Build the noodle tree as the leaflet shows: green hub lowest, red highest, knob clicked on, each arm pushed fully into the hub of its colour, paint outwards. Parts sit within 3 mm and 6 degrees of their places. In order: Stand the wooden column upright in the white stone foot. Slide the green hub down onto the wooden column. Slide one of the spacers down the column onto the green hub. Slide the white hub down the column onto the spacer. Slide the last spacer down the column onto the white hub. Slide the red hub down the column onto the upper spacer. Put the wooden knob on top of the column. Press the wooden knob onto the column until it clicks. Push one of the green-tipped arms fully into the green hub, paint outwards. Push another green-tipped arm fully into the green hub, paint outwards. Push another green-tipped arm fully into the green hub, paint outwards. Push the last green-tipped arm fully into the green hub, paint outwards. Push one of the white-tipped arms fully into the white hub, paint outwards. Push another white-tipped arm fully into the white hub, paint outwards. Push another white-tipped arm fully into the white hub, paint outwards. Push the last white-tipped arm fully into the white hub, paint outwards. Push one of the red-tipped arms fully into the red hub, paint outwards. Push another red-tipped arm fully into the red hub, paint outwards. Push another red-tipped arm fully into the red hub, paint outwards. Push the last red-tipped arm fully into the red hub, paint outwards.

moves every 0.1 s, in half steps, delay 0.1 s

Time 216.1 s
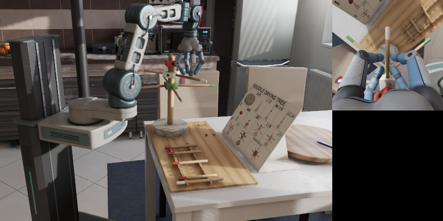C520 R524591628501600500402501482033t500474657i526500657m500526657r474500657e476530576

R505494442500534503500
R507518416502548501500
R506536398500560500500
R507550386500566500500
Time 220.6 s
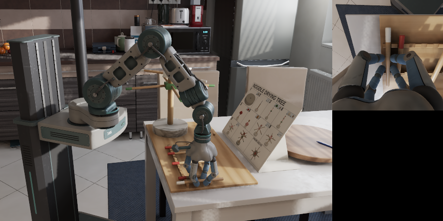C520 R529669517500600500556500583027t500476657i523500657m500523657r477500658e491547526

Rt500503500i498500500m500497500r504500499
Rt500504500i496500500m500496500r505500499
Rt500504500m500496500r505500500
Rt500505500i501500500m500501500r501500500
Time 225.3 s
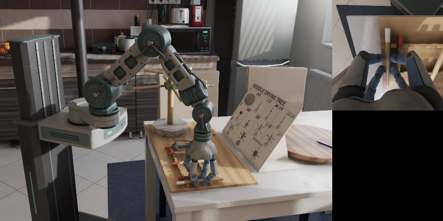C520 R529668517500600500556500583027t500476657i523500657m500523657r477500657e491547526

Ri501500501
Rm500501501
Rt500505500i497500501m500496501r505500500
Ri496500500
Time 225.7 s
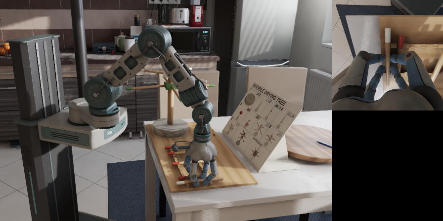C520 R529668517500600500556500583027t500476657i522500657m500523657r477500657e491547526

Rt500505500i496500500m500495500r505500500
Rt500500499i499500499m500498499r501500499
Rt500504498i493500497m500493496r507500497
Rt500507496i488500494m500487493r512500493
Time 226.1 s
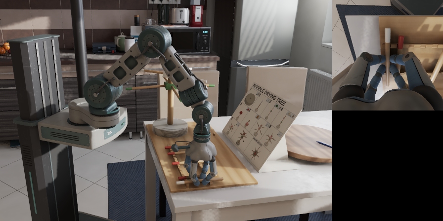C520 R529668517500600500556500583021t500480657i520500657m500520658r480500658e491547527

Rt500510496i485500493m500484492r515500492
Rt500509496m500486493
hold
hold
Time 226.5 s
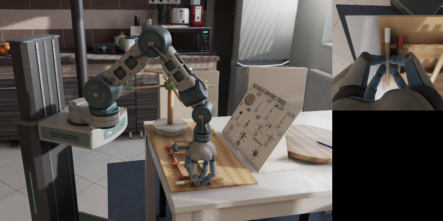C520 R529668517500600500556500583017t500482656i518500656m500518657r482500656e491547527

R504502498
R504492498
R504480501
R501460506502498501500
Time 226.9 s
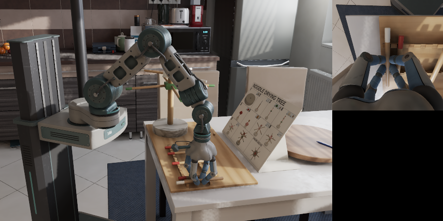C520 R529667517500600500556500583017t500482656i518500656m500518657r482500656e489546527

R497442518502496501500
R488426541500490500500
R479418566500486500500
R471418583499482502500
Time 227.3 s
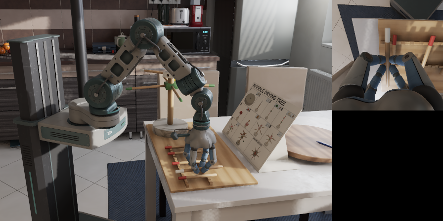C520 R526653523501600500552500586017t500482656i518500656m500518657r482500656e479536533

R469422589500480503500
R470424592502478501500
R468422591502478501500
R467420590500480503500
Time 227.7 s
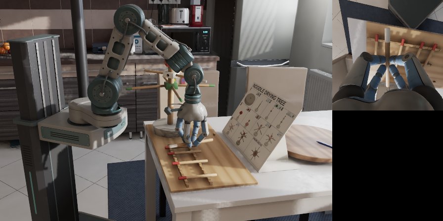C520 R519635542501600500538500592017t500482656i518500656m500518657r482500656e463528541

R467420590500480503500
R467420592500478503500
R466422594502478504500
R466430597502478504500
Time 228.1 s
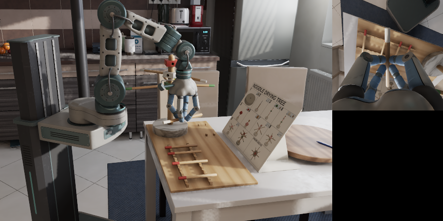C520 R512618561501600499524500597017t500482656i518500656m500518657r482500656e449526544

R467438602500476503500
R467448610502474501500
R463458614502474501500
R450470609500474503500
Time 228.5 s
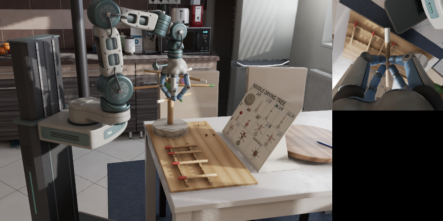C520 R504605583501600500507500600017t500482656i518500656m500518657r482500656e447526546

R436476604500474503500
R427482593502476501500
R429488584502478501500
R452494572500482503500
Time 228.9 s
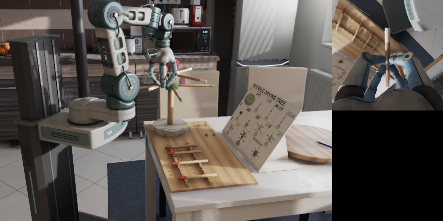C520 R489599604501600499489501599017t500482656i518500656m500518657r482500656e449527546

R480496562500488503500
R501500546
R512502528
R511502513
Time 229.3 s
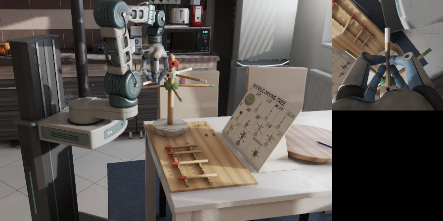C520 R485598615500600499482501598017t500482656i518500656m500518657r482500656e453526553

hold
hold
R504504501
hold
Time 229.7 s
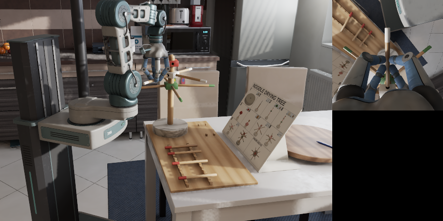C520 R486598616500600500482500598017t500482656i518500656m500518657r482500656e453526553

hold
hold
R504502501500498500500
R508500503499496502500
R510500507
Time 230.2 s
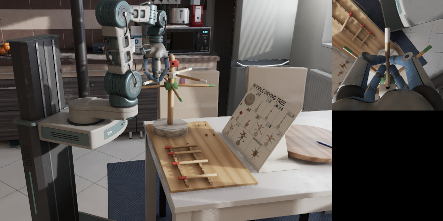C520 R486598617500600500481500598017t500482656i518500656m500518657r482500656e454526554

R510502510
R510502510
R510502510
R510504510
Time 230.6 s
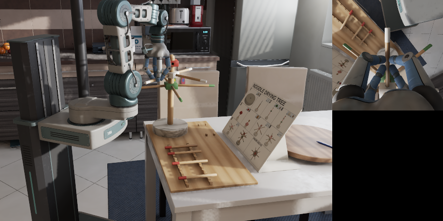C520 R487598618499600499480501598017t500482656i518500656m500518657r482500656e455526556

R510504510
R510502510
R510502510
R509502511
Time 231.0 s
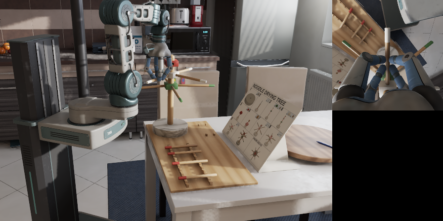C520 R489598620499600499480501598017t500482656i518500656m500518657r482500656e456526559

R507502510
R507502508
hold
hold
